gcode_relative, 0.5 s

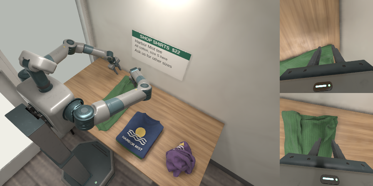R 743 -120 87, 21 0 -98, 0 -100 0, 44. L 787 156 113, 31 -9 -95, 95 1 31, 45. Base. Camera -141 -706 1319, 53 33 -78, 57 -82 4

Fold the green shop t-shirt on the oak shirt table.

T1 G91 G1 X4.9 Y-1.0 Z-3.0 A0.0 B0.2 C0.0 S44.5
T2 G91 G1 X4.4 Y-0.2 Z-3.5 A0.0 B0.2 C0.0 S45.4
M100 (base) 55.0 -0.8 0.0
